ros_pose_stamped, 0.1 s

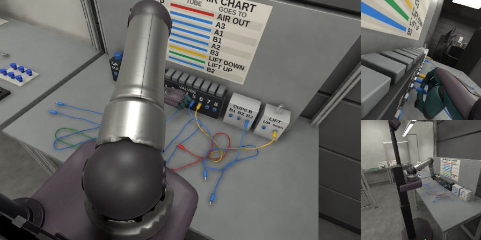R 583 108 930, 38 -35 -86, 1 -93 38, 1, tips 18 35 106, 19 57 107, 6 45 63, -11 43 55, -22 42 51. Base. Camera -36 -107 1584, 61 22 -76, 42 -91 7
pose: {position: {x: 0.5827, y: 0.1081, z: 0.9302}, orientation: {x: 0.963, y: 0.040, z: 0.189, w: 0.188}}
gripper: {position: 0.0012}
thumb: {thumb_x: 0.0183, thumb_y: 0.0346, thumb_z: 0.1056}
index: {index_x: 0.0185, index_y: 0.0568, index_z: 0.1074}
middle: {middle_x: 0.0063, middle_y: 0.0449, middle_z: 0.0625}
ring: {ring_x: -0.0105, ring_y: 0.0434, ring_z: 0.0555}
little: {little_x: -0.0221, little_y: 0.0421, little_z: 0.0507}
base: {forward: 0.0000, left: 0.0000, turn_left: 0.000}

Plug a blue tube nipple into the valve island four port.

pose: {position: {x: 0.5940, y: 0.1098, z: 0.9306}, orientation: {x: 0.963, y: 0.041, z: 0.190, w: 0.188}}
gripper: {position: 0.0000}
thumb: {thumb_x: 0.0193, thumb_y: 0.0416, thumb_z: 0.1026}
index: {index_x: 0.0194, index_y: 0.0501, index_z: 0.1035}
middle: {middle_x: 0.0063, middle_y: 0.0449, middle_z: 0.0624}
ring: {ring_x: -0.0103, ring_y: 0.0432, ring_z: 0.0555}
little: {little_x: -0.0216, little_y: 0.0418, little_z: 0.0506}
base: {forward: 0.0002, left: 0.0000, turn_left: 0.000}
